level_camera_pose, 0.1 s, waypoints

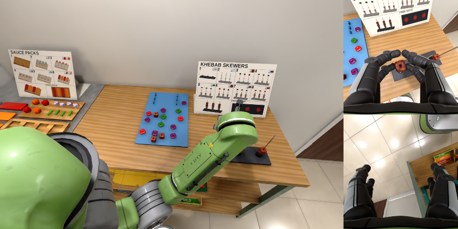R 545 748 6, 0 100 0, -88 0 48, 126, tips 18 -74 147, 18 74 147, -18 74 147, -18 -74 147. L 225 449 371, 30 71 64, 90 0 -43, 1, tips 18 9 144, 18 -8 143, -18 -19 147, -18 18 147. Base. Head 29 46. Camera 1507, 0 72 70, 100 0 0
R636687252500600500412500548126t500500500i500500500m500500500r500500500 L556612343530571564590500457001t500500500i500500500m500500500r500500500 B500500500 E500500

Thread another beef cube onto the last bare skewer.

L557620343530571564590500457001t500501500m500509497r500490497 B500500501 E499500
